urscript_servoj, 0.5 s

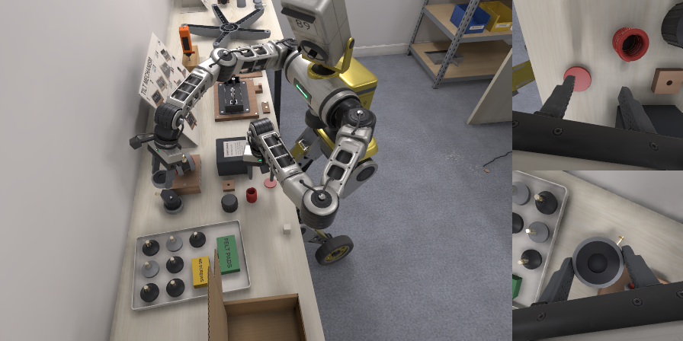R joints 105 -11 -106 37 -76 72 -152, 615 71 139, 34 12 -93, 34 -94 0, 64. L joints 85 43 -84 132 88 -94 -31, 311 122 52, 2 -1 -100, 87 -50 2, 60. Torso joints 283. Base. Camera 575 766 893, -23 -61 -76, -92 38 -3
servoj([1.8255, -0.1861, -1.8550, 0.6507, -1.3293, 1.2494, -2.6556]) # right
rq_move(106) # right
servoj([1.4761, 0.7461, -1.4581, 2.2989, 1.5350, -1.6452, -0.5467]) # left
rq_move(116) # left
set_torso([0.283])
set_base([0.000, 0.000, 0.0000])

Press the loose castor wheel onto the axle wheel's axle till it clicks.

servoj([1.7224, -0.2758, -1.8908, 0.5472, -1.3720, 1.1795, -2.6367]) # right
rq_move(129) # right
servoj([1.4468, 0.7723, -1.4784, 2.4012, 1.5109, -1.6407, -0.5609]) # left
set_base([0.000, 0.000, -0.0001])
